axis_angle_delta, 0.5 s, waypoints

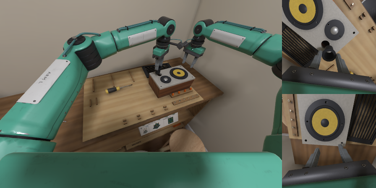R 708 -328 166, 0 0 -100, 81 58 0, 56. L 648 -116 187, -1 0 -100, -81 58 1, 42. Base. Head 0 50. Camera 133 -3 537, 63 0 -77, 0 -100 0

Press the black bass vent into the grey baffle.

right position: 0.0 0.1 0.0
left position: 0.7 -1.7 -0.9; rotation: -0.16 -0.14 -0.98 3.3; gripper: 3.2
base: 0.0 0.0 0.0
